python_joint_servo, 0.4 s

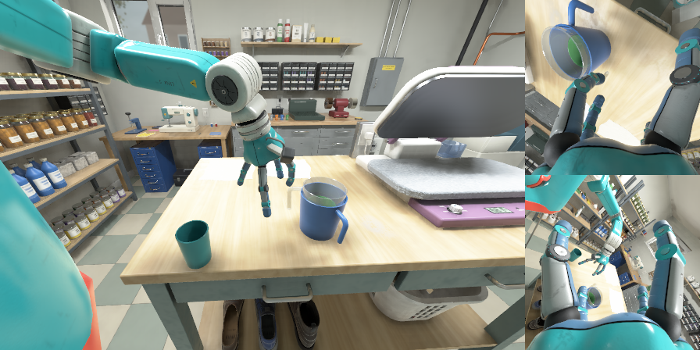R joints 45 26 -14 99 121 -80 37, 394 -54 1359, -35 93 -7, 93 36 10, 126, tips 0 -73 123, 72 0 123, 0 72 123, -72 0 123. L joints 49 71 -63 127 -124 66 -83, 420 266 1084, 37 -14 -92, -85 -46 -27, 107, tips 0 94 110, 24 0 127, 0 -27 128, -93 0 112. Torso joints 656. Camera 144 61 1279, 66 59 -46, 67 -74 0
right.servo_j([0.786, 0.454, -0.237, 1.722, 2.118, -1.392, 0.639])
right.gripper.move(0.126)
right.move_thumb(0.000, -0.073, 0.123)
right.move_index(0.072, 0.000, 0.123)
right.move_middle(0.000, 0.072, 0.123)
right.move_ring(-0.072, 0.000, 0.123)
left.servo_j([0.858, 1.240, -1.107, 2.212, -2.163, 1.144, -1.448])
left.gripper.move(0.107)
left.move_thumb(0.000, 0.094, 0.110)
left.move_index(0.024, 0.000, 0.127)
left.move_middle(0.000, -0.027, 0.128)
left.move_ring(-0.093, 0.000, 0.112)
torso.move(0.656)

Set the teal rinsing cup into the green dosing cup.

right.servo_j([0.786, 0.454, -0.237, 1.723, 2.118, -1.391, 0.640])
left.servo_j([0.584, 1.622, -1.110, 2.421, -2.271, 0.696, -1.668])
left.move_index(0.023, 0.000, 0.127)
left.move_middle(0.000, -0.028, 0.128)
